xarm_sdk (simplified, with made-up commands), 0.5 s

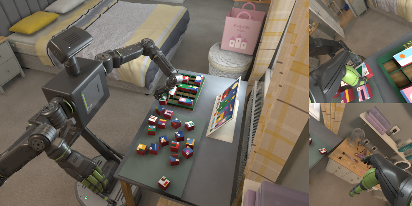R 352 -410 1177, 0 0 -100, 100 0 0, 96, tips 15 -12 123, 21 106 124, 4 106 125, -13 107 122, -28 104 102. L 333 381 873, 6 6 -100, 100 3 7, 41, tips 15 -18 124, 23 -74 125, 6 -73 125, -10 -42 56, -22 -42 51. Base. Camera 739 -706 1909, -29 67 -68, 93 36 -4
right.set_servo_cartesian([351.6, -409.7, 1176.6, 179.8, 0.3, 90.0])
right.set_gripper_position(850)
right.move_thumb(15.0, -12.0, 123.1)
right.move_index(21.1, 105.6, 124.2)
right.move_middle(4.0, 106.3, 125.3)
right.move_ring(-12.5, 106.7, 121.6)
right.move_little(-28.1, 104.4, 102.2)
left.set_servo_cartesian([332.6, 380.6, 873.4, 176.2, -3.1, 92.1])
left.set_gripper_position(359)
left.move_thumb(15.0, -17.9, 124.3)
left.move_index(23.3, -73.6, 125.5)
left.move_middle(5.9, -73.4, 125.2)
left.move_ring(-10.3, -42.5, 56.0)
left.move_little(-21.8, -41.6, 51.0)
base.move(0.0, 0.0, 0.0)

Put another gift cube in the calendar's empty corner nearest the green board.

right.set_servo_cartesian([351.3, -409.1, 1176.9, 179.8, 0.3, 90.0])
left.set_servo_cartesian([339.3, 470.3, 865.7, 175.3, -4.8, 89.6])
left.set_gripper_position(228)
left.move_thumb(16.0, -33.1, 122.2)
left.move_index(22.6, -66.2, 124.3)
left.move_middle(6.5, -65.0, 123.2)
left.move_ring(-10.5, -42.8, 55.8)
left.move_little(-21.3, -41.1, 51.8)
base.move(0.0, 0.2, 0.0)
